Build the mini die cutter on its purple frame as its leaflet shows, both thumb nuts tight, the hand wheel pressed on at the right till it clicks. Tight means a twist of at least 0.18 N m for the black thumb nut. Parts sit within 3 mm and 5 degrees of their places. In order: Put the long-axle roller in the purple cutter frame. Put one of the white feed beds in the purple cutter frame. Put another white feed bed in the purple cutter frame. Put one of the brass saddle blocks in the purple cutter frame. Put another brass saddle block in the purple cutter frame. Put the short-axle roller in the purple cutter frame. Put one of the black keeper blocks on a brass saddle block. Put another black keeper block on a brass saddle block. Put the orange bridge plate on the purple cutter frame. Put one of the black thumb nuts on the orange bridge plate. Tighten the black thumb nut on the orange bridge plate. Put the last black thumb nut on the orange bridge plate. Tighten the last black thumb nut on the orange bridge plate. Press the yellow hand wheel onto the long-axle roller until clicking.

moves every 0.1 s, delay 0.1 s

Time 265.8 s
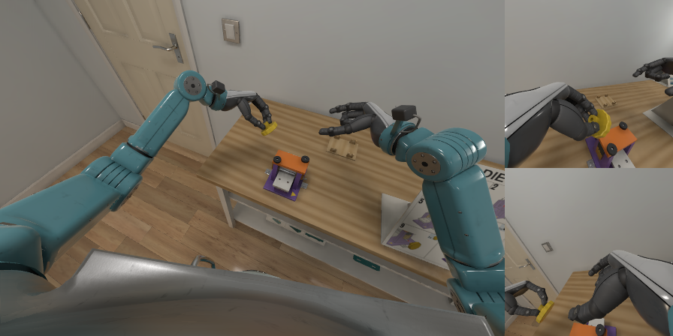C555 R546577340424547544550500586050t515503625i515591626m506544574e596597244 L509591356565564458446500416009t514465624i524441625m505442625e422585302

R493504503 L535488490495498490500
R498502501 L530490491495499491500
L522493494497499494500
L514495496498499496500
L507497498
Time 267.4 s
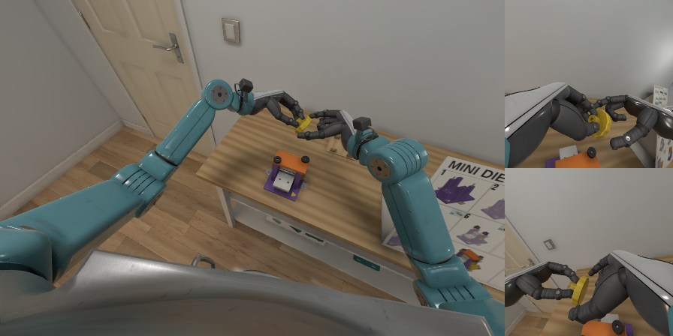C555 R536584346423544545551501586050t515503625i515591626m506544574e586603246 L528584350577546455449500414009t514465624i524441625m505442625e433589300

hold
hold
hold
Rt500504500i500496500
hold
Rt500504500i500496500
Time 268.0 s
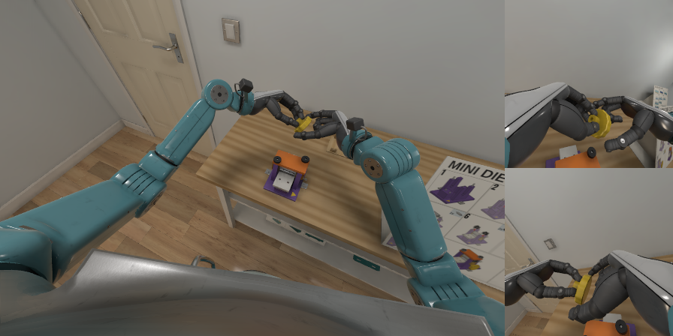C555 R534586347423544545551501586047t515504625i515589626m506544574e584603247 L528584350577546455449500414009t514465624i524441625m505442625e433589300

Rt500504500i500496500
Rt500504500i500496500
Rt500504500i500496500
Rt500503500i500495500
Rt500503500i500495500
Rt500503500i500495500
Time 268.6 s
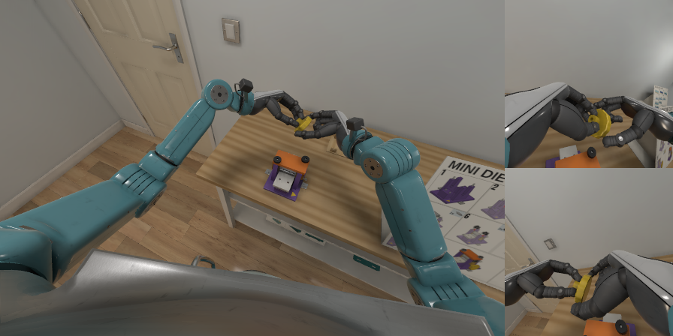C555 R534586347423544545551501586038t515510625i515582626m506544574e584603247 L528584350577546455449500414009t514465624i524441625m505442625e433589300

Rt500503500i500495500
Rt500504500i501500500
Rt500499500i500499500
Rt501508499i501490499m500500499
Rt502516498i502481497m500500497
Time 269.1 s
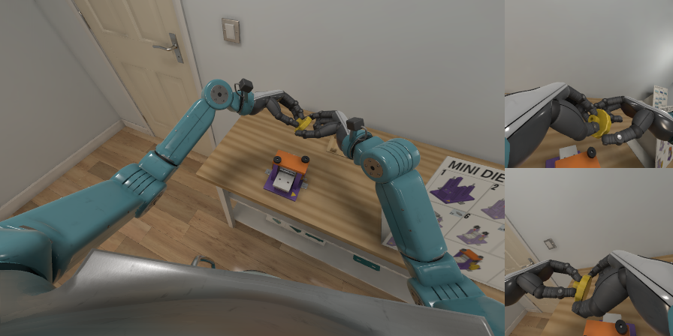C555 R534586347423544545551501586034t515513625i515580626m506544574e584603247 L528584350576546455449500414009t514465624i524441625m505442625e433589300

Rt502524496i503475495
Rm500500497
Rt501525495i502475494m500500497
Rm500500497
Rm500500497 Lt503487496i498510497
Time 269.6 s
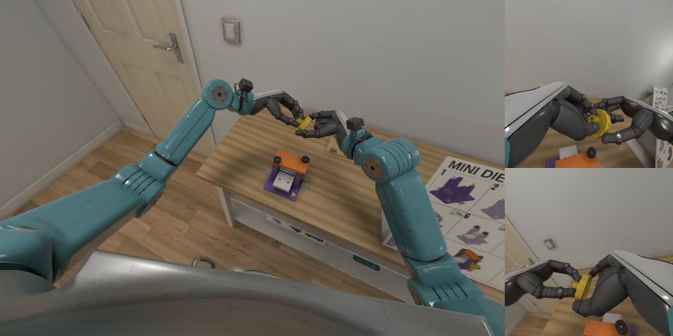C555 R534586347423544545551501586031t515515624i516577625m506544570e584603247 L528584350576546455449500414009t514465624i524441625m505442625e433589300

Rm500500497
hold
Rm500500497 Lt501493498i499505498m500503499
Lt500499500i500499500m500499500
Rm500500497 Lt500501500
Lt500501500i500498500m500498500
Lt500502500i500498500m500498500
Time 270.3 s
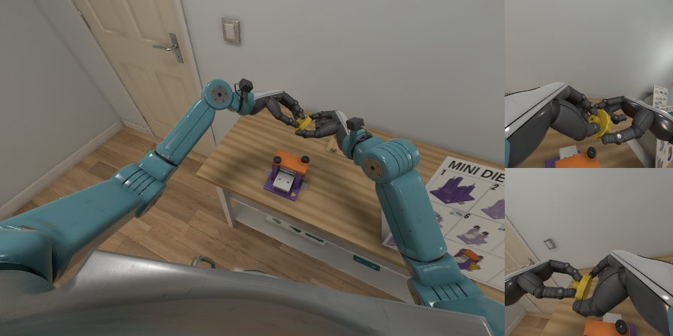C555 R534586347423544545551501586031t515515624i515577625m506544565e584603247 L528584350577546455449500414011t515467624i524440625m505441625e433589300

Lt500502500i500497500m500497500
Lt500509500i500492500m500490500
Lt500509500i500491500m500489500
Lm501492500
hold
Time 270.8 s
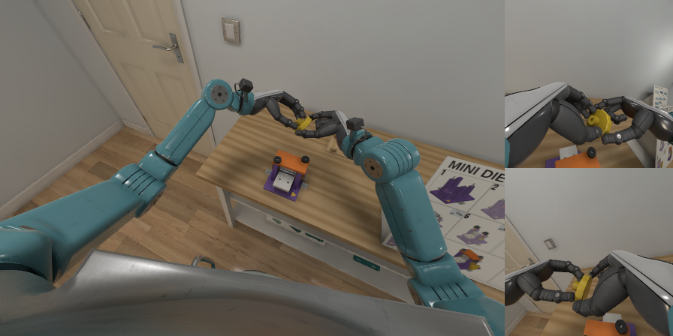C555 R534586347423544545551501586031t515515624i515577625m506544563e584603247 L528584350577546455449500414028t515474624i524432625m505432625e433589300

Lt501502500
Li499499500m500499500
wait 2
L499500500
L497498502
L492495505
L486492508
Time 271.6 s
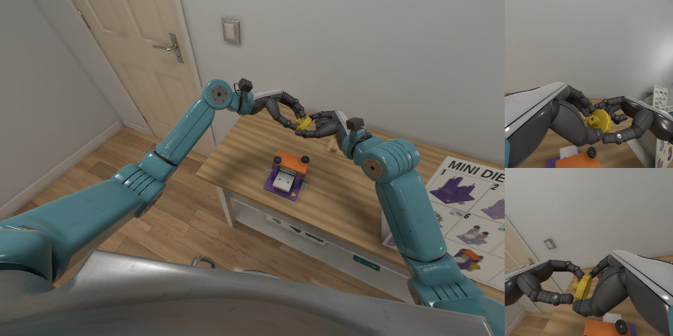C555 R534586347423544545551501586031t515515624i515577625m506544563e584603247 L528583350577546455449500414035t515478624i523428626m506428625e433589300

L480488511
L474484514
L478486512
L489493506
hold
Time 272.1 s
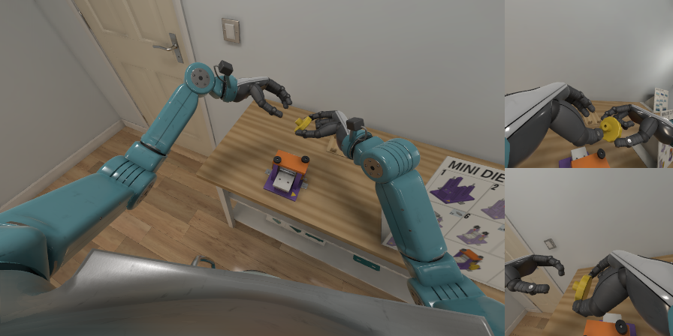C555 R534586347423544545551501586031t515515624i515577625m506544563e584603247 L517577356577546455450500414035t515478624i523428626m506428625e428585303

hold
hold
hold
R507507492499500498500 L490495505500499500500
R515515482497499494500 L481490509500497500500
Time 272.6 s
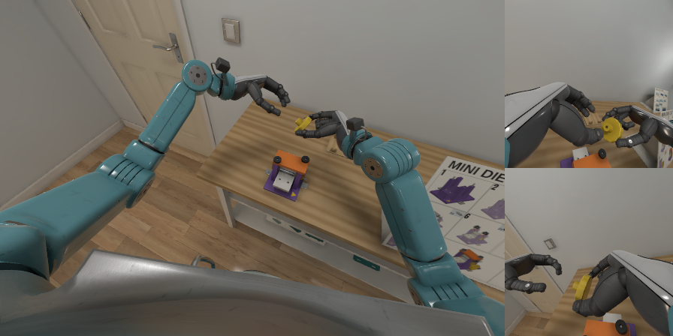C555 R534586346423545545551501586031t515515624i515577625m506544563e584603247 L516576356577546455449500414035t515478624i523428626m506428625e428584303

R521522473495498491500 L476492506501493502500
R525527469495497489500 L476497501501488504500
R527530467494497488500 L477500497501485505500
R525532469494497487500e529485469 L480500496501484504500
R517539479493497487500e519489478 L482501495502484504500
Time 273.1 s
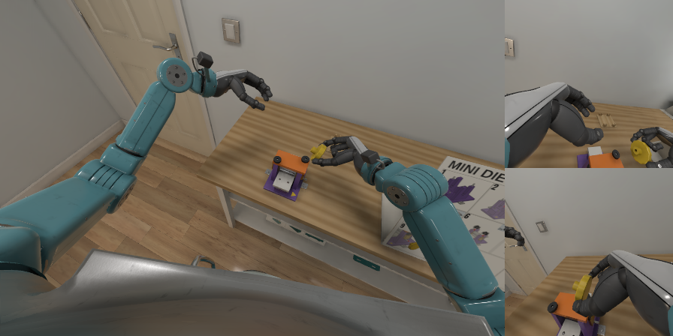C555 R545598332430560539548500588031t515515624i515577625m506544563e596600232 L505574359580551469464499407035t515478624i523428626m506428625e418585300

R509547489493497487500e505496489 L482502495501484505500
R503551497494497488500e496503497 L481502496500485505500
R501551503495498489500e491507502 L482502496500485505500
R502546509497499492500 L483502496500485505500
R504537514498499496500 L483501496500485505500
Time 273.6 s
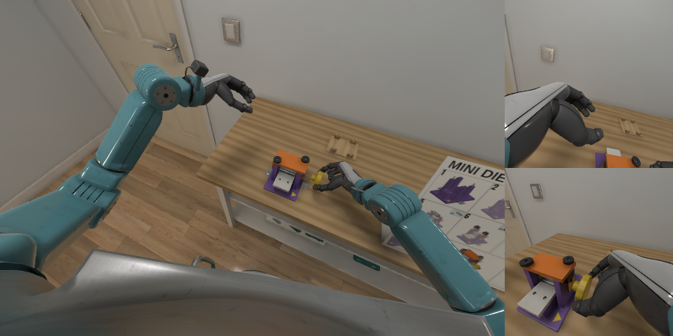C555 R550626327445579527543500590031t515515624i515577625m506544563e599598226 L494575358581559497496500400035t515478624i523428626m506428625e410588294

R504526513 L484502496500486504500
R503516509500500499500 L486501497500488503500
R502508505 L490501497499491503500
L494501498500494502500
Rt500524495m500501499 L498501499500497501500
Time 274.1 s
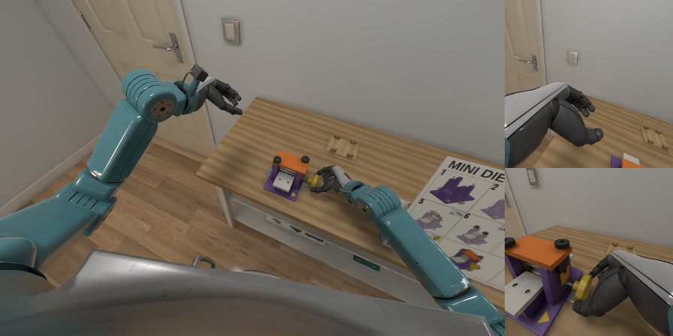C555 R552637332447581526543500590031t515515624i515577625m506544563e596600229 L487576357576564514518500402035t515478624i523428626m506428625e408590291

R500500500
hold
hold
hold
hold
R499500500500501501500
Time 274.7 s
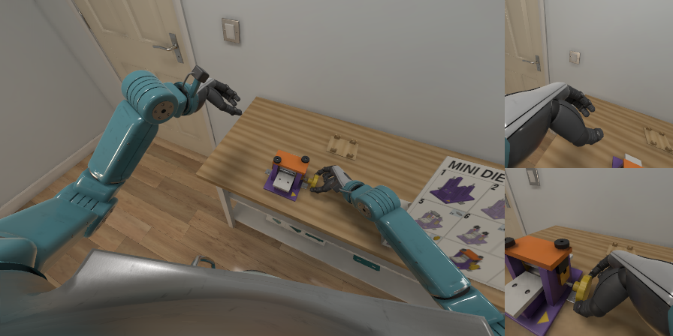C555 R552637332447581526543500590031t513515624i515577625m506545562e596601229 L486576357575564515520500402035t515478624i523428626m506428625e408590290

R498500500
hold
R499499500500501500500t503524495
R498499501
R497500502
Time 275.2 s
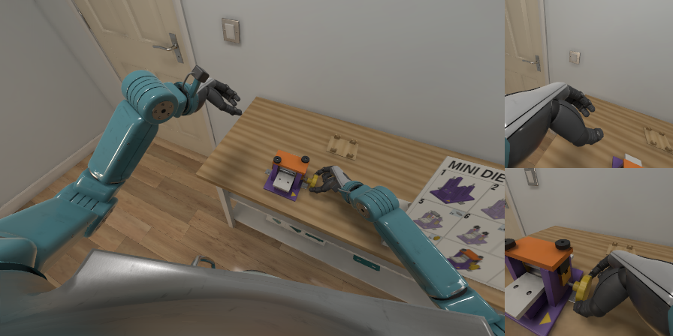C555 R551637332447580526544500590031t513515624i515577625m506545562e595601229 L486576357575564515520500402035t515478624i523428626m506428625e408590290

R496500502
R496500502
R495500502
R496500502
R498500501
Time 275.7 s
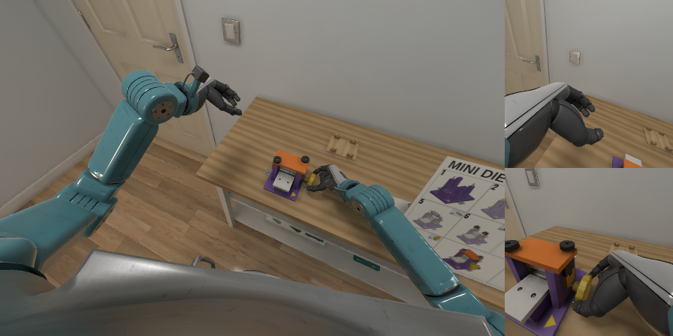C555 R550637333447580527544500590031t514515624i515577625m506545562e593602230 L486576357575564515520500402035t515478624i523428626m506428625e408590290

hold
hold
R497500501t504531493i505468491
R495500502t504533492i505467490
R494500503
R492500503
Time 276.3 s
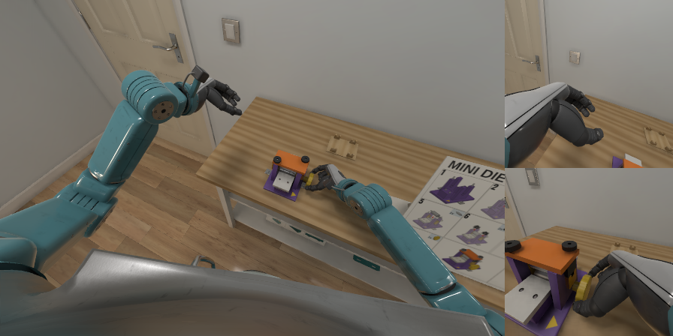C555 R549637334447581527545500589031t513515624i517577626m506545562e592603231 L486576357575564515520500402035t515478624i523428626m506428625e408590290

R491500503 L499500501
R490499503t508534491
R489500504
R489500504t511534491
R489500503t508533492
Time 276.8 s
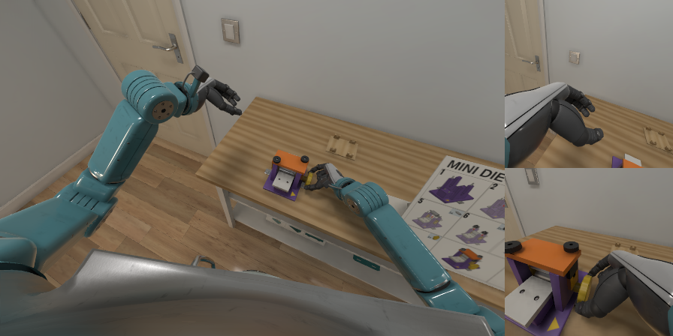C555 R547637335448581527545500589031t509515624i517576625m506545562e590603233 L486576357575564515520500402035t515478624i523428626m506428625e407590291

R488500504
hold
hold
R490501502
R493501501
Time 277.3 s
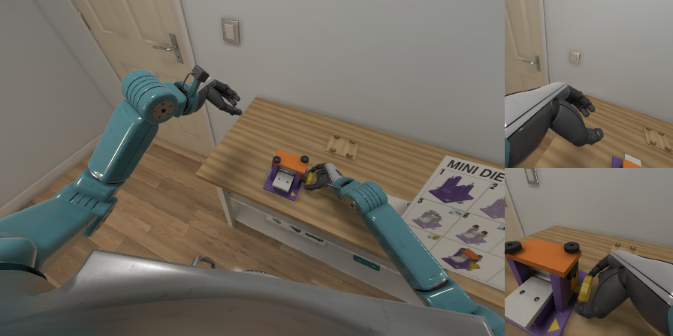C555 R547637335448581527545500589031t508514624i516576625m506545562e589604233 L486576357575564515520500402035t515478624i523428626m506428625e407590291

R495501500
R497501499
R499500499
R501500498 L499500500
R501500498
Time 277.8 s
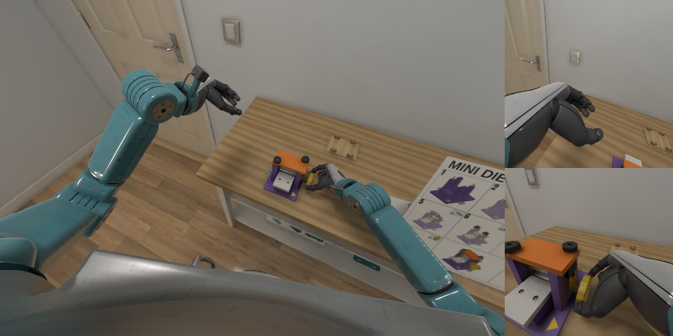C555 R548637334447581527545500589031t512514624i517576625m506545562e591603231 L486576357575564515520500402035t515478624i523428626m506428625e408590290

R501500498t504534491
hold
Rt501534491
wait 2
Rt500517498i500483497
Rt501500500i500499500
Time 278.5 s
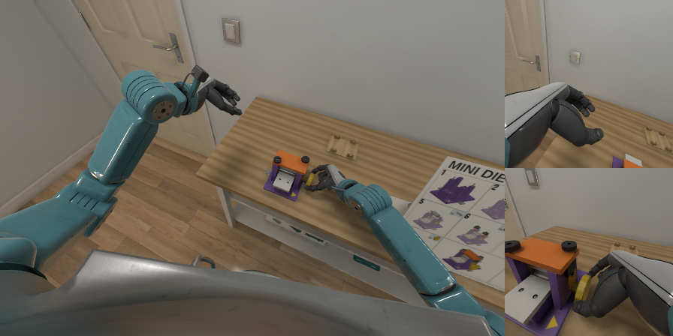C555 R549637333447580527545500589031t514514624i517576625m506545562e592603231 L486576357575564515520500402035t515478624i523428626m506428625e408590290

Rt500499500i500501500
Rt500499500i501501500
Rt500499500i501501500
Rt500498500i501502500
Rt500494500i499507500m500499504
Rt501496500i498507500m500498507
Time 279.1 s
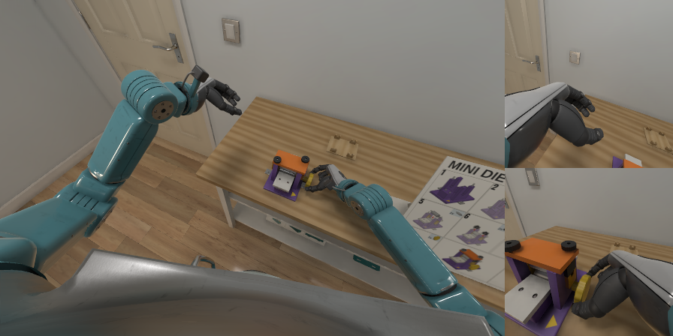C555 R549637333447580527544500590036t514511624i518579626m506545562e592603231 L486576357575564515520500402035t515478624i523428626m506428625e408590290

Rt501498500i498504500m500499509
Ri498500500
Rt501501500m500500505
Rt500501500m500500503
hold
